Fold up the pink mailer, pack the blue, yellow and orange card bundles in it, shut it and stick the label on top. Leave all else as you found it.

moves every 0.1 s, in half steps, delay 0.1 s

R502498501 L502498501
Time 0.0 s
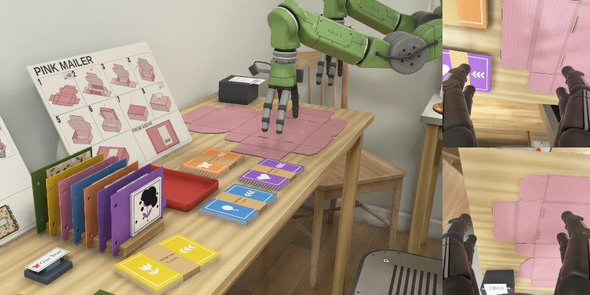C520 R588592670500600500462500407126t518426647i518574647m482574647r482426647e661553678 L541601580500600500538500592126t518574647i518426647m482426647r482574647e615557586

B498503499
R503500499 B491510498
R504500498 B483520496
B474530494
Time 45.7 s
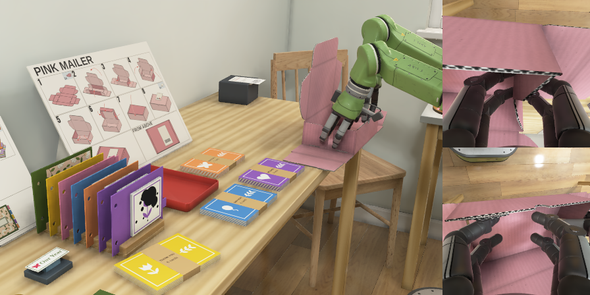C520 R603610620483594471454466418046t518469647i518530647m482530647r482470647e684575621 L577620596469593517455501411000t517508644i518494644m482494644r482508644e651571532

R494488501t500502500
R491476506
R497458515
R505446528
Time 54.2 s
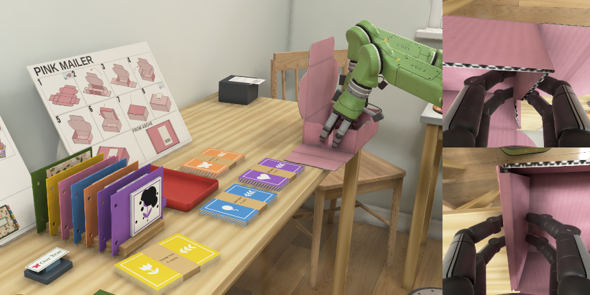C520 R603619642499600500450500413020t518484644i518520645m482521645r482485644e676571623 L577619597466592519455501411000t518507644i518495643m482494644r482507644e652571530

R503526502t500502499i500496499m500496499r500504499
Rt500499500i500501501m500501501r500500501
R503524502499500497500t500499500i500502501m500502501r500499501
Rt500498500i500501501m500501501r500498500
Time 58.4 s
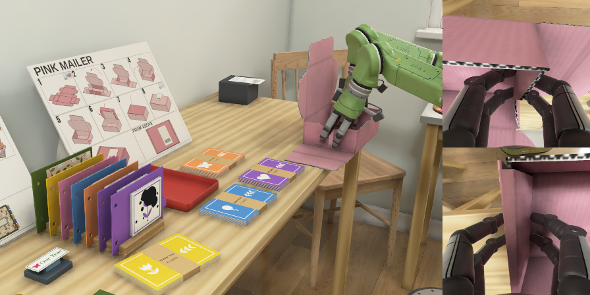C520 R603622643499600500451499413032t519480644i518527645m482528645r482481645e677572623 L578619597466592519455501411000t517507644i518494644m482495643r482507643e652571530

R500460500
hold
Ri500497499m500498499
Rm500497499
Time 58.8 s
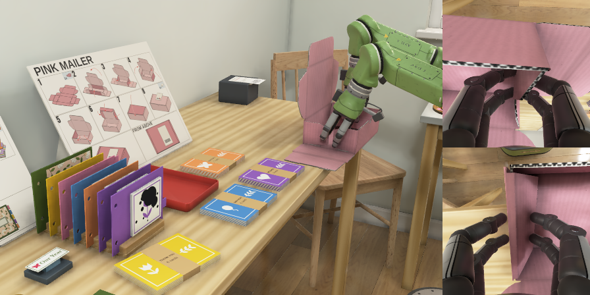C520 R603615643500600500451500413032t519480644i518527645m482527645r482481645e676569624 L578619597466592518455501411000t517507644i518494644m482495643r482507643e652571530

Rt500496502i500499501m500499501r500498502
R503512499t500501501i500493500m500493500r500505500
R503522499
R503522499t500504500i500493499m500493499r500507499
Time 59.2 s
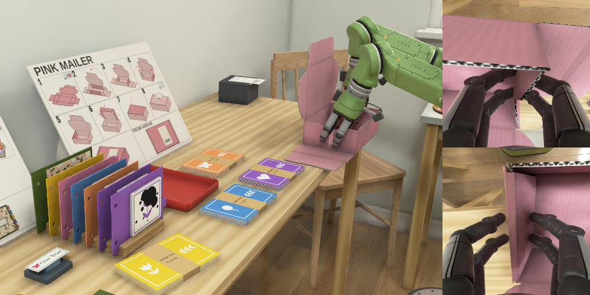C520 R603616643500600500451500413033t519478646i518526646m482527646r482480646e676570624 L578619597466592518455501411000t517507644i518494644m482495643r482507643e652571530

R502514501t500505499i500493498m500493498r500506498
R503508502t500505499i500492498m500492498r500506498
R504504505t500505499i500491498m500491498r500507498
Rt500504499i500490498m500490498r500508498
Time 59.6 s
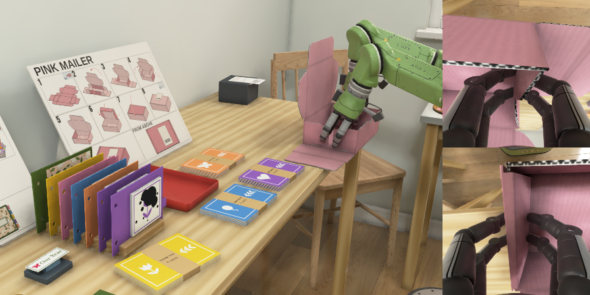C520 R603619642499600500451500413022t519484645i518522645m482522645r482485645e676571623 L578619596466592519455502411000t517507644i518494644m482495643r482507643e652571530

Rt500504499i500489497m500489497r500509497
Rt500504498i500487496m500487496r500510496
Rt500505498i500486496m500486496r500511495
Rt500506498i500485496m500485496r500513495 Li501528482r501471482
Rt500506497i500483495m500483495r500514494
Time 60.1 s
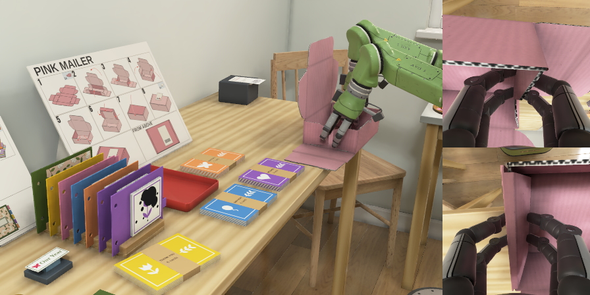C520 R603619643499600500451499413020t519486644i518522645m482522645r482486645e676571624 L577619597466592519455502411000t517507644i518494644m482495643r482507643e652571530

Rt500507497i500482494m500482494r500515494
Rt500508497i500481494m500481494r500516493
Rt500509496i500481493m500480493r500517492
Rt500510496i500480493r500519492
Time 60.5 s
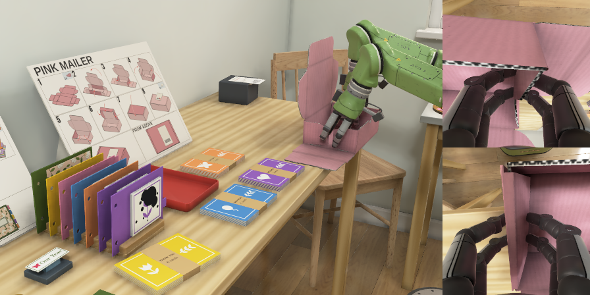C520 R603619643499600500451499413019t519486644i518521645m482521645r482486645e676571624 L577619597466592519455502411000t517507644i518494644m482495643r482507643e652571530

Rt500510495i500479492m500479492r500520491
Rt500511495i500480492m500480492r500520490
Rt500511495i500481492m500480492r500521490
Ri500483493r500521490
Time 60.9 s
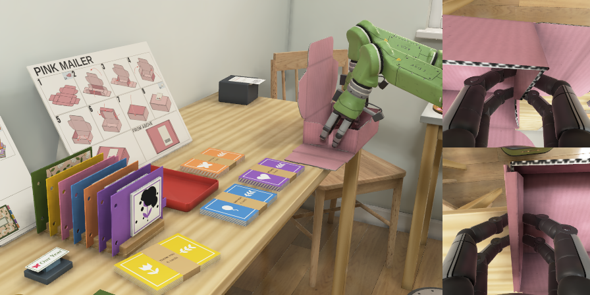C520 R604619643500600500450500413007t519490643i518513643m482513643r482491643e677571624 L578619597466592518455501411000t517507644i518494644m482495643r482507643e652571530

Rt500512495i500483493m500482493r500522489
Rt500513495i500481492m500481492r500523488
R499498497500500500500t500514494i500480491m500480491r500524487
Rt500514493i500479490m500478489r500526486
R501500498497500501500t500515492i500478489m500477488r500527485
